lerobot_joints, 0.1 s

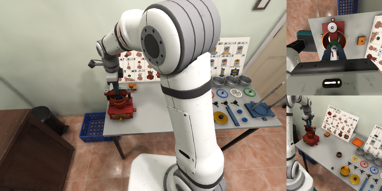R joints -41 22 102 0 55 -58, 451 335 229, 0 0 -100, 99 14 0, 21. Torso joints 485. Base. Camera -1 156 731, 63 5 -78, 8 -100 0
{"j1.pos": -40.5, "j2.pos": 22.5, "j3.pos": 102.0, "j4.pos": 0.3, "j5.pos": 55.4, "j6.pos": -57.6, "grip.pos": 19, "t1.pos": 485.2, "forward.pos": 0.0, "left.pos": 0.0, "turn_left.pos": 0.0}

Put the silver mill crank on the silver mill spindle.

{"j1.pos": -40.5, "j2.pos": 23.0, "j3.pos": 102.4, "j4.pos": 0.3, "j5.pos": 54.5, "j6.pos": -57.5, "grip.pos": 10, "t1.pos": 485.2, "forward.pos": -0.1, "left.pos": 0.0, "turn_left.pos": 0.0}
